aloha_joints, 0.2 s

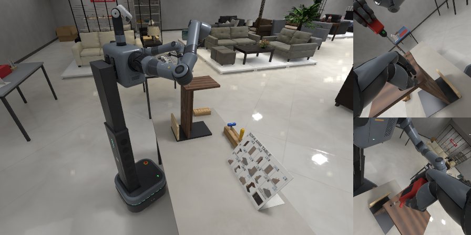R joints 19 84 18 119 133 -97 -39, 404 -278 1439, 1 1 -100, 2 100 1, 35, tips 17 24 123, 26 75 124, 6 76 124, -15 70 121. L joints 64 29 -49 94 103 -78 -49, 481 -98 1259, -7 -10 -99, 47 88 -12, 11, tips 17 -33 124, 25 -60 125, 6 -60 125, -14 -60 120. Torso joints 920. Base. Camera -471 -1195 1799, 53 64 -56, 77 -64 -1
[1.112, 0.507, -0.860, 1.644, 1.799, -1.370, -0.848, 0.11, 0.017, -0.033, 0.124, 0.025, -0.060, 0.125, 0.006, -0.060, 0.125, -0.014, -0.060, 0.120, 0.336, 1.468, 0.322, 2.077, 2.316, -1.687, -0.686, 0.37, 0.017, 0.024, 0.123, 0.026, 0.075, 0.124, 0.006, 0.076, 0.124, -0.015, 0.070, 0.121, 0.920, 0.000, 0.000, 0.000]

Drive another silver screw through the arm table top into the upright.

[1.112, 0.508, -0.859, 1.647, 1.799, -1.369, -0.846, 0.11, 0.017, -0.033, 0.124, 0.024, -0.061, 0.125, 0.006, -0.060, 0.125, -0.014, -0.060, 0.121, 0.320, 1.468, 0.329, 2.084, 2.313, -1.682, -0.692, 0.21, 0.024, 0.068, 0.103, 0.024, 0.046, 0.115, 0.006, 0.059, 0.119, -0.015, 0.070, 0.121, 0.920, 0.000, 0.000, 0.000]
